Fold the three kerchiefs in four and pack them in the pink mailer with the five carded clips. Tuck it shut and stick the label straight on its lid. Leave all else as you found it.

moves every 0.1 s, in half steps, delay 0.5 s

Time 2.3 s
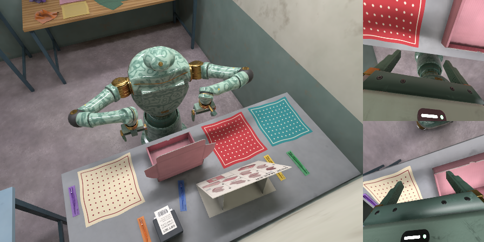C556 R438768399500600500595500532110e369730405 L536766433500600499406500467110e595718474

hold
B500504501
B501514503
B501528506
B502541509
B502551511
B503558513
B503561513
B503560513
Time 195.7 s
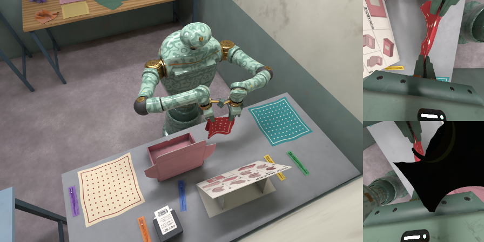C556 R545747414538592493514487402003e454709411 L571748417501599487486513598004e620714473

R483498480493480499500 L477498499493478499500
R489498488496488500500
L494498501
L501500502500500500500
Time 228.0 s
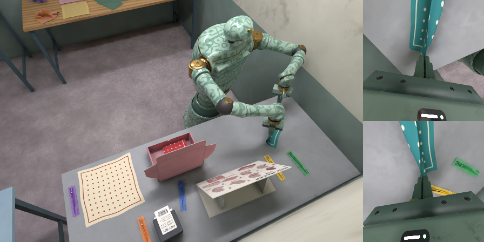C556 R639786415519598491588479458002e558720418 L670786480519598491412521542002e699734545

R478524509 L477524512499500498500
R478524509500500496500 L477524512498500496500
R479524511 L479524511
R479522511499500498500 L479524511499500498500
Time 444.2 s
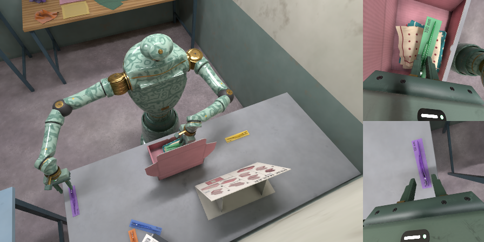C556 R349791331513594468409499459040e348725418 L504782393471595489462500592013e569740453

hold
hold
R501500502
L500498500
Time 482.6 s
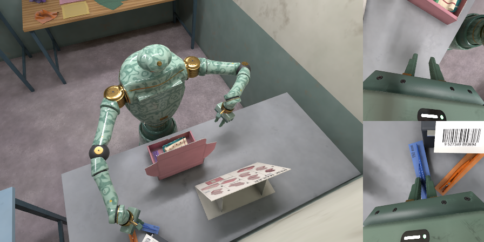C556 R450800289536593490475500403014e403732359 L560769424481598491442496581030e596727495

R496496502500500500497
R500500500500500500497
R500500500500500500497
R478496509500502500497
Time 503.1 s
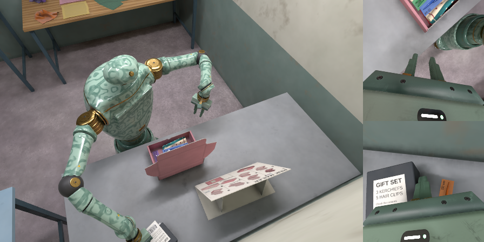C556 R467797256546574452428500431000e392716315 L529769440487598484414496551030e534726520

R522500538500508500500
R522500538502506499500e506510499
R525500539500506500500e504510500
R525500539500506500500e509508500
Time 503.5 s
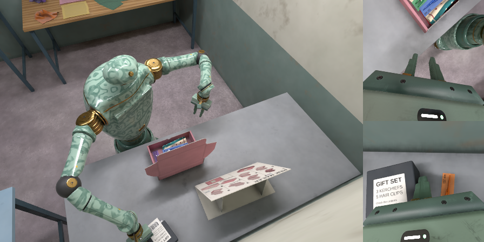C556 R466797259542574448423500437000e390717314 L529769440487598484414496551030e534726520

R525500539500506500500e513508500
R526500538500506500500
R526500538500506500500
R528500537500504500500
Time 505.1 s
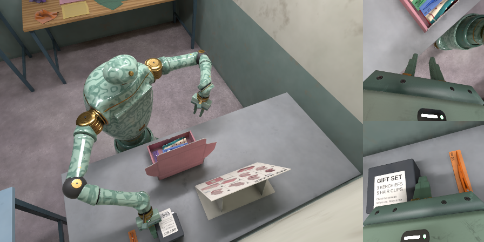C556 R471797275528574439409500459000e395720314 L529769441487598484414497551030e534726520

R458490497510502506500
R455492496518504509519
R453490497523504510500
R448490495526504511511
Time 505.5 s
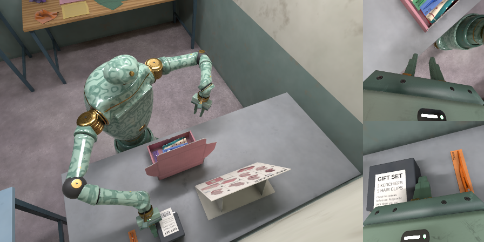C556 R471796276528574439409500458000e394720314 L530769441486598484414496551030e534726521

R444490493529504512500
R439490491529506512510e464502505
R436490490527506513500e463510506
R436492490524504512500e469510505
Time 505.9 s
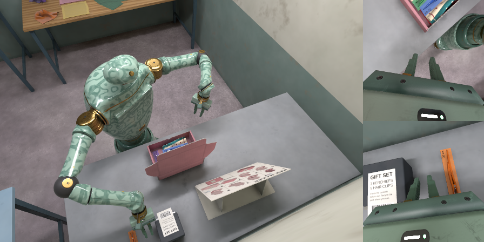C556 R461794277524580445409500459019e383718315 L530769441486598484414496551030e534726520

R460494492517502507500
R485496497
R498498501501500502500
hold
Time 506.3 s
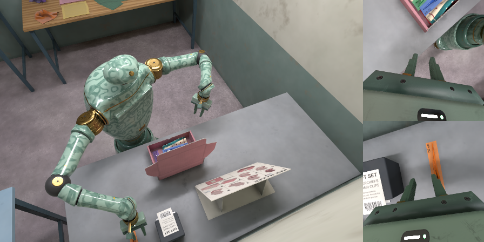C556 R449792275516591462407501463040e375718316 L530769440486598484414496551030e534726520

R501502497500500500497
R503518485500500500500
R508534476500500500497
R509540473498498501500
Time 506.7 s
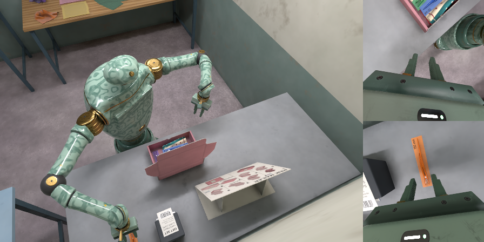C556 R442791274512595471407501464040e373718316 L529769440486598484414496551030e534726520

R508538476
R504534482
R503532489500500500497
R503528492
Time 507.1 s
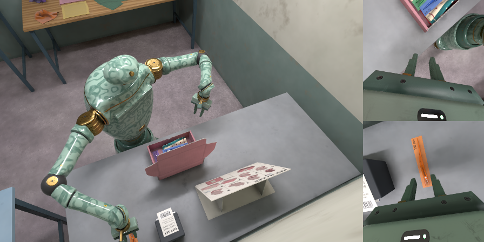C556 R443792273511595472407500464037e374718316 L529769441487598484414496551030e534726520

R502526495
R502522495
R501520497
R502512499
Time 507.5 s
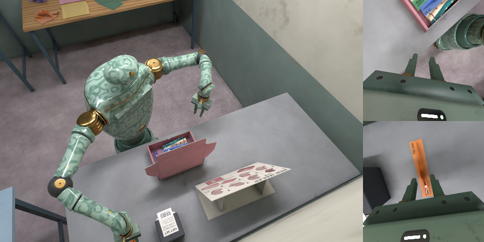C556 R444801268511595471407499463031e380722315 L529769440486598484414496551030e534726520

hold
hold
R500502500502500499497
hold
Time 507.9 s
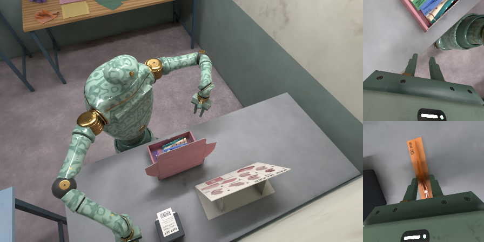C556 R444806266511595471407499463031e383724315 L529769440486598484414496551030e534726520

R498502501500500500497
hold
R500502500500500500497
hold
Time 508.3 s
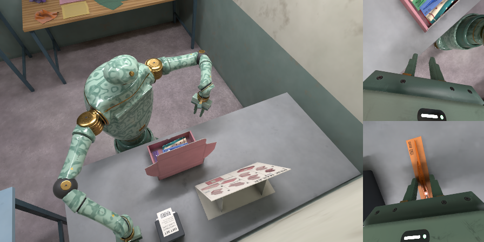C556 R445807266511595471407499463029e383724315 L529769441486598484414496551030e534726520

R500502500500500500497
hold
R500502500500500500497
hold
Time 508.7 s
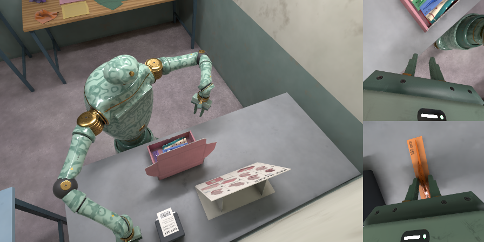C556 R445807266511595471407500463025e383724315 L530769441486598484414496551030e534726520

R500502500500500500497
hold
R500502500500500500497
hold
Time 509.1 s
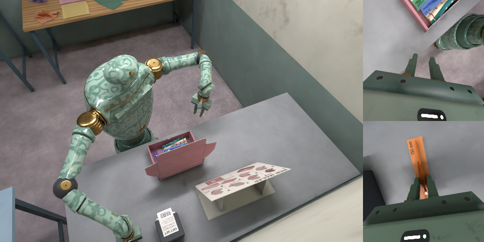C556 R445807266511595471407500463018e383724315 L529769441486598484414496551030e534726520

R500502500500498500497
R500502500500498500497
R497502499500500500497
R497502499500500500497
R498502501500500500497
R500502500500500500497
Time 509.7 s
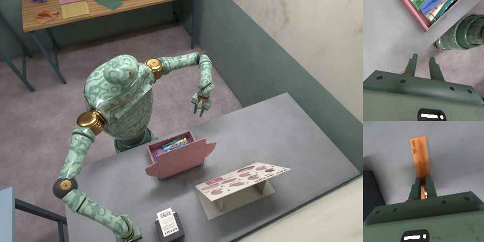C556 R445807266512595471407500463013e383724315 L529769441486598484414496551030e534726520

R500498500500500500497
R498494501500500500497
R499490503500500500497
R497486504500500500497
R497482506500500500497
R496480509500498500497
R494478514500494500497
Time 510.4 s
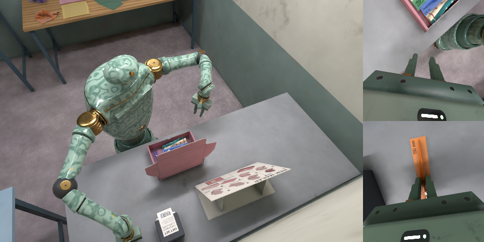C556 R445807266512595471407500463013e383724315 L530769440486598484414496551030e534726520

R491476522500490500497
R487474531500490500497
R484472540500490500497
R481468546500488500497
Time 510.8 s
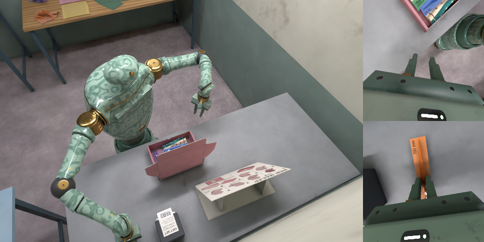C556 R444804268512595471407500462013e380723315 L530769440486598484414496551030e534726520

R478466549501488502497
R479466551501488502497
R483464549500490500497
R485464546500488500497
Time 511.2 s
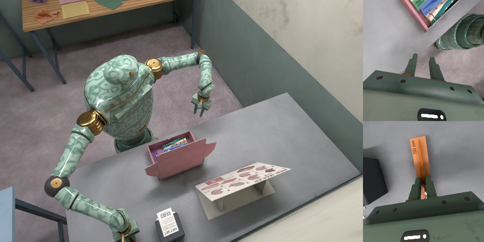C556 R442798274514595472410500456013e373721316 L530769440486598484414496551030e534726520

R488464542500484500497
R492464540501480502497
R501462540501478502497
R507460539501478502497
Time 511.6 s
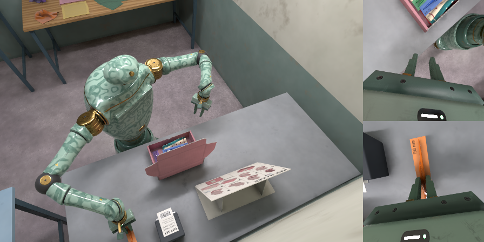C556 R438791284516595473414500448013e363721319 L530769440486598484414496551030e534726520

R509460540500478500497
R507468530500482500497
R503484514502490499497
R502496504503496501497
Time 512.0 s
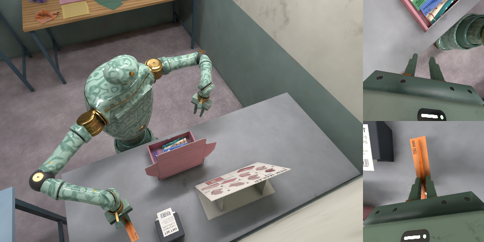C556 R437783293519595475422499437013e357721322 L529769440486598484414496551030e534726520

R500500500500500500497
R500500500500500500497
R500500500500500500497 B499502497
R500500500500500500497 B498508489
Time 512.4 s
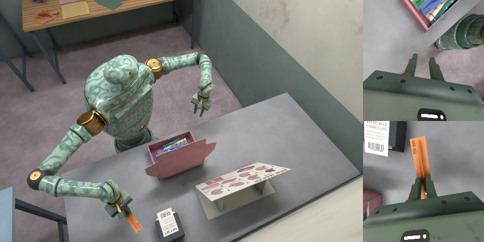C556 R438777299522595478431500428013e355721323 L529769441486598484414496551030e534726520

R498500501500500500497 B496518476
R499498503500500500497 B493528463
R502498504500500500497 B491536452
R502498504500500500497 B490543443
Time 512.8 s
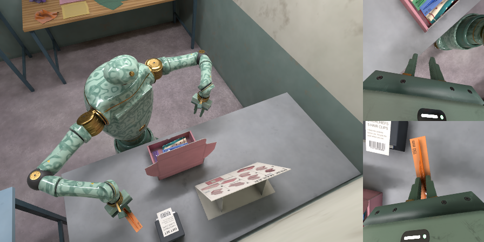C556 R438777299522595478431500428013e355721323 L529769440486598484414496551030e535726520

R500498500500500500497 B490548436
R500498500500502500497 B489552431
R501498502498502501497 B489554429
R501500502498500501497 B489553429
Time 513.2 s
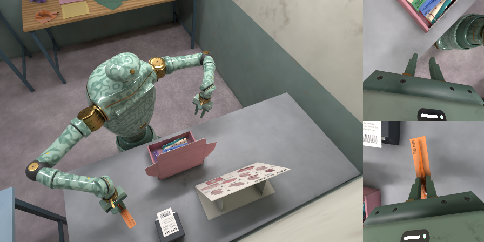C556 R427777307520595477424500435013e347721339 L532769439485598486420496559030e545726518

R500500500500500500497 B489550432
R499502498500500500497 B490547437
R500500500500500500497 B491542445
R500500500500500500497 B492534455
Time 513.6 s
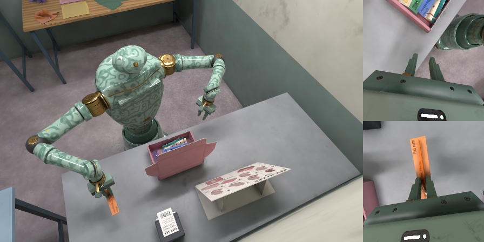C556 R410777323516595473414500449013e338721363 L535769435483598488431496572030e559726512

R499500498500500500497 B494525466
R497502499500500500497 B496516478
R499502498502500499497 B498507490
R500500500502500499497
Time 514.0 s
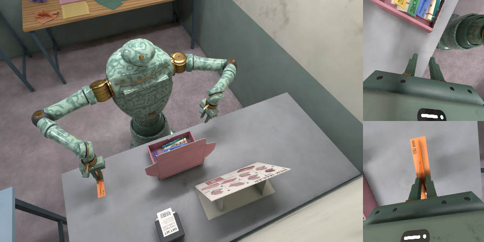C556 R394777344510595470406499467013e331721398 L539769430481598492446496584030e577726501

R499500498500500500497
R500500500500500500497
R501498502500500500497
R500498500500500500497
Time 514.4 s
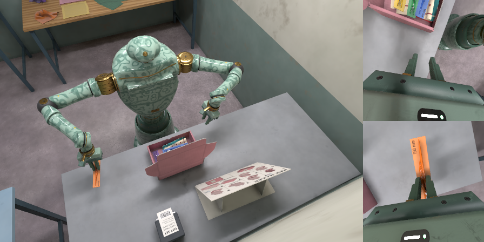C556 R388777355507595470403500475013e330721418 L540769428480598494454496589030e586726493

R498500501500500500497
R500500500500500500497
R500500500500500500497
R500500500500500500497
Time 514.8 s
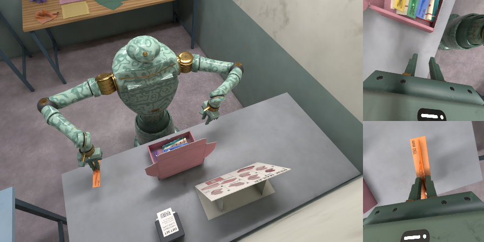C556 R388777355508595470403500475013e330721418 L540769428480598494454496589030e586726493

R498500501500500500497
R517500511500498500497
R546500533500496500497
R569500547500494500497
R577500553500494500497
R576500551500494500497
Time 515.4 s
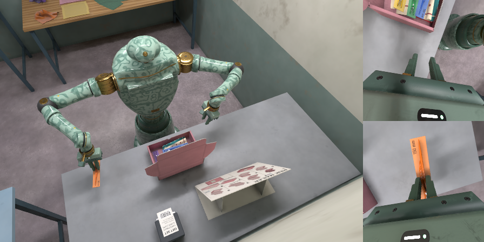C556 R388777355508595470403500475013e330721418 L540769428480598494454496589030e586726493

R575500549500492500497
R574502547502492499497e536480457
R572502544502494499497e544478455
R572500539499494498497e550482454
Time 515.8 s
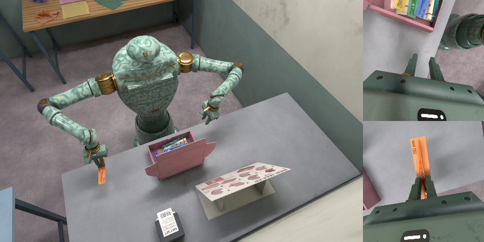C556 R398777362508595470404500472013e333719414 L540769428480598494454496589030e586726493

R574500538499492498497e558484452
R573500537502494499497e563484452
R575500531502496499497e570484453
R575500531502498499497
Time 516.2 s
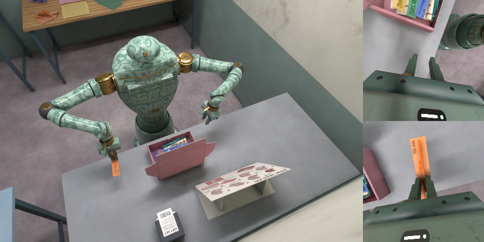C556 R412778370509595471405499468013e339717407 L540769428480598494454496589030e586726493

R577500532500498500497
R576500530499498498497
R576500530499500498497
R573498528502500499497
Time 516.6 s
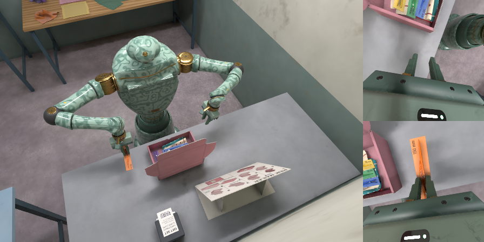C556 R429778379511595471407500464013e355712394 L540769428480598494454496589030e586726493

R570498527502500499497
R561500522500500500497
R553500520499500498497
R545502513
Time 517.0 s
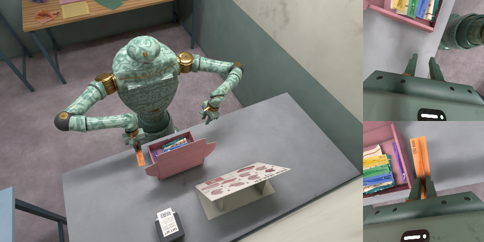C556 R443778384511595471407499463013e369711387 L540769428480598494454496589030e586726493

R540504504500498500497
R537508492500498500497
R537512481
R535518471499500498497
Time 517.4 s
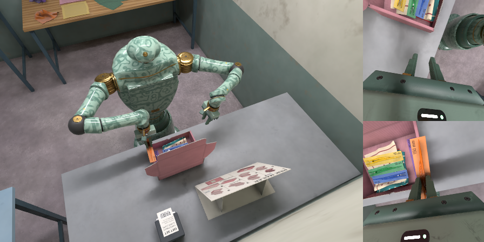C556 R459778390511595471407499463013e389710382 L540769428480598494454496589030e586726493

R531520464499500498497e522510500
R523516470500500500497
R511508486500500500497
hold
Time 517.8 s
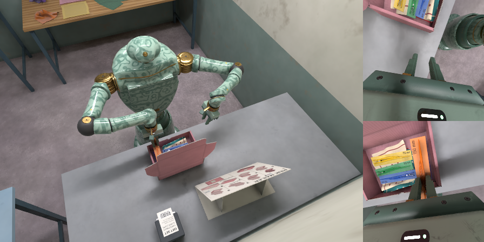C556 R468779389511595471407499463013e397712382 L540769428480598494454496589030e586726493

hold
hold
hold
R503514492
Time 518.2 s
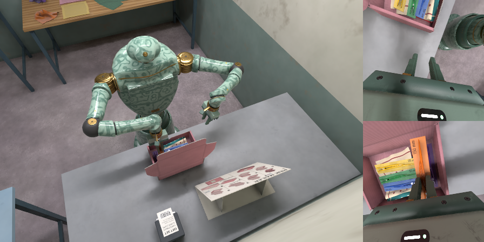C556 R474783383511595472407499463013e400714382 L540769428480598494454496589030e586726493

R506532486
R506540486
R503536492
R501534497
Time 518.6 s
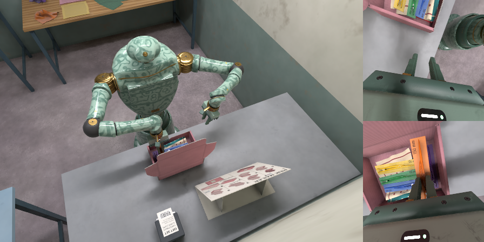C556 R473783383511595471407500463013e400714382 L540769428480598494454496589030e586726493

R500534500
R500532500499500498497
R500530500500500500497
R500528500500500500497
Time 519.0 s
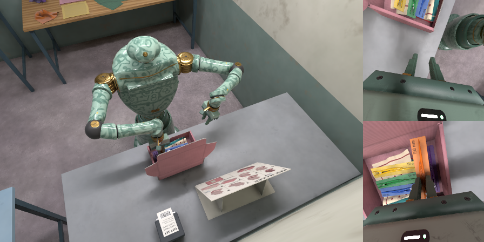C556 R474789380511595471407500463013e401717381 L540769428480598494454496589030e586726493

R498528501
R498528501
R500524500
R501514502500500500497
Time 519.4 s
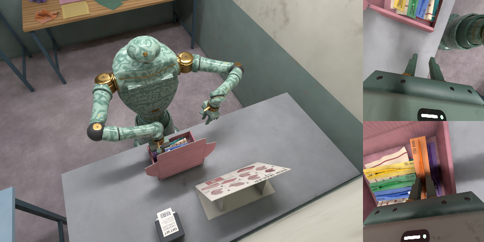C556 R474796380511595471407500463013e402722381 L540769428480598494454496589030e586726493

R500504500500500500497
hold
hold
hold
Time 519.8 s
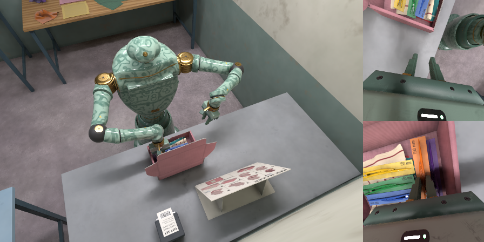C556 R474803380511595471407500463013e403727381 L540769428480598494454496589030e586726493

R500500500500500500512
hold
R499498503
R499490503
R497482504
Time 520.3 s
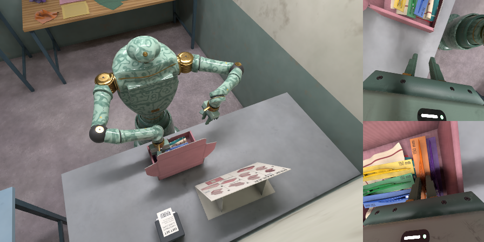C556 R474803380511595471407500463013e403727381 L540769428480598494454496589030e586726493

R497468506
R497458511
R493452513
R490450512500500500503
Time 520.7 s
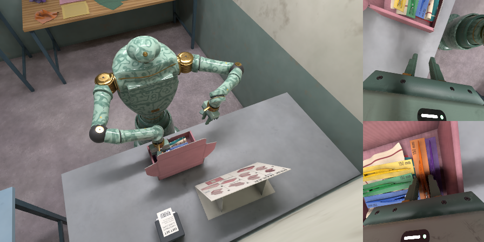C556 R474803380511595472407500463025e403727381 L540769428480598494454496589030e586726493

R487444514
R481438516500500500505
R475432517
R473432514
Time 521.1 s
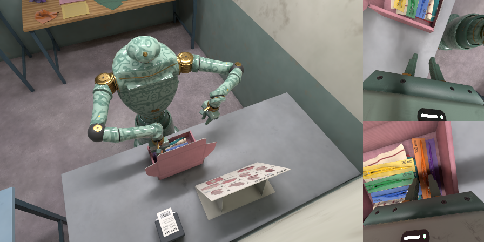C556 R474797382511595471407500463025e402723381 L540769428480598494454496589030e586726493

R482456509
hold
hold
R500500500
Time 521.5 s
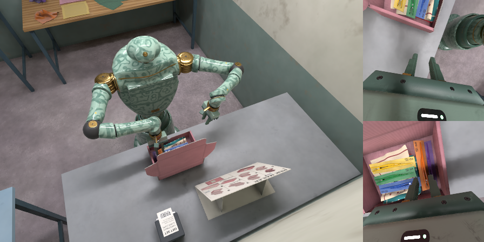C556 R470784385512595471407500463031e397714382 L540769428480598494454496589030e586726493

hold
hold
hold
R494492497498486501500 L504496500498502501500
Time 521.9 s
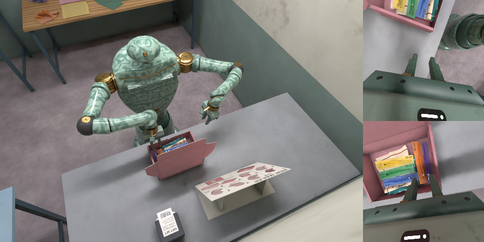C556 R468776387512595471407500463030e394710382 L540769428480598494454496589030e586726493

R486486494497470499500e467484506 L506490499497502504500
R481480490497462499500e454480508 L510486497497504504500
R481478490497462499500e454490508 L511484494497504504500
R482476487496462502500e452494507 L511484490497504504500
R481474485496462500503e454492510 L511480487496504505503
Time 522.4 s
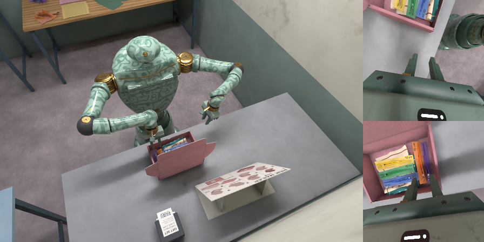C556 R467776386512595472408500460030e393710382 L540769428480598493454497589030e586726493

R480472483497462499500e453488513 L511478486
R479472481497462499500e451490514 L511478483497504504500
R481470481498464501500e457494513 L510478481497504504500
R480468479496464502500e460492514 L511476478496504505500
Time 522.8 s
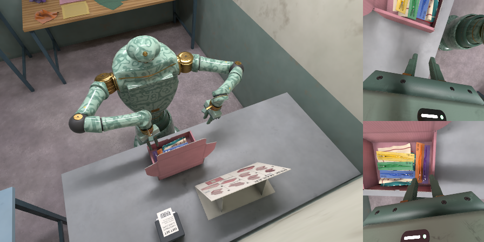C556 R463772384520594474423499436030e384707384 L543765426477597492456497590030e586726494

R480466479496462500500 L513472477
R479466477497462499500 L510472477497504504500
R478466475498462501500 L509472473496504505500
R477466473497462499500 L510472472496504505500
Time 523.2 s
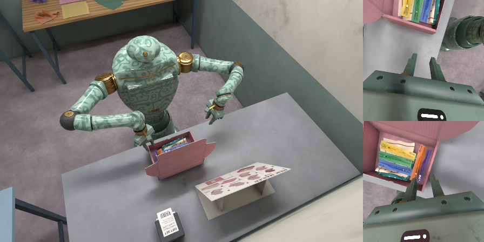C556 R459766380527594478443497418033e374705387 L545761423474596491459498591033e586725493

R478462471498464496500 L511468469496502505500
R477458469500464496500 L510466468495502507500
R476450458503466492500 L510458459495500512500
R477442447505468488500 L514452452494500514500
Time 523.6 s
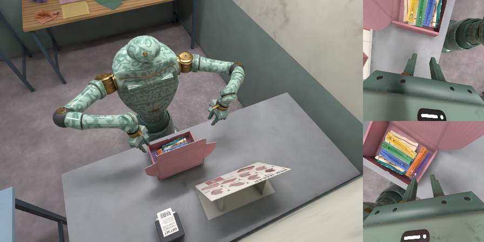C556 R455759376532593484467496406033e366704390 L547755418471595489462499592033e585723489

R479440437506468486500 L514448443494500514500
R483442432506466486500 L515450438492500515500
R494456436506466486500 L515462438492500515500
R506470441504468487500 L514474441494500514500
